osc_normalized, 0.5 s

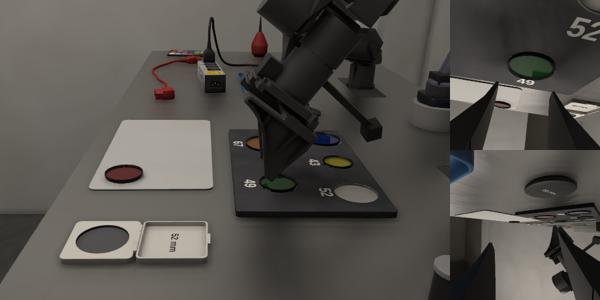R 262 -98 75, 50 70 -51, -86 48 -17, 75. L 366 288 40, 58 -1 -81, 2 100 0, 60. Camera 451 859 287, -4 -93 -37, -100 3 2

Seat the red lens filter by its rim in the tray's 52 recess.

[0.000, 0.000, 0.000, 0.000, 0.000, 0.000, -1.00, 0.622, -0.106, 0.104, -0.006, -0.079, -0.055, -0.74]
